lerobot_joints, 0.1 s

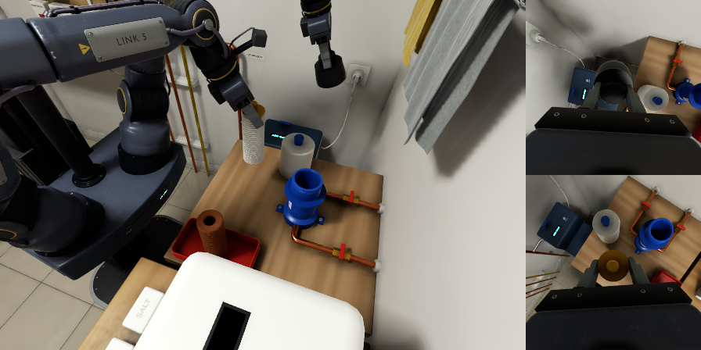R joints -38 39 28 79 -39 61 29, 410 197 252, 32 32 -89, 70 -71 0, 53. L joints -25 17 -55 72 -5 67 167, 497 466 288, 32 19 -93, 28 -95 -10, 43. Torso joints 474. Camera 641 -250 615, -27 60 -75, 90 43 2
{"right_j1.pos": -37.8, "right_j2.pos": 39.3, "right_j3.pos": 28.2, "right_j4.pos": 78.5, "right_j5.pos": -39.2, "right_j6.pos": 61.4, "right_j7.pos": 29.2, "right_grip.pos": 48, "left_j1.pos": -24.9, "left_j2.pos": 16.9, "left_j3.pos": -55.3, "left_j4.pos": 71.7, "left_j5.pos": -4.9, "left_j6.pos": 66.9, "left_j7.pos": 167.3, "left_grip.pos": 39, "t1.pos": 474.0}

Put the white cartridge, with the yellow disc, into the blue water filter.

{"right_j1.pos": -37.8, "right_j2.pos": 40.7, "right_j3.pos": 27.5, "right_j4.pos": 68.3, "right_j5.pos": -38.2, "right_j6.pos": 68.4, "right_j7.pos": 25.4, "right_grip.pos": 36, "left_j1.pos": -24.9, "left_j2.pos": 16.9, "left_j3.pos": -55.3, "left_j4.pos": 71.6, "left_j5.pos": -4.9, "left_j6.pos": 66.9, "left_j7.pos": 167.3, "left_grip.pos": 27, "t1.pos": 474.0}
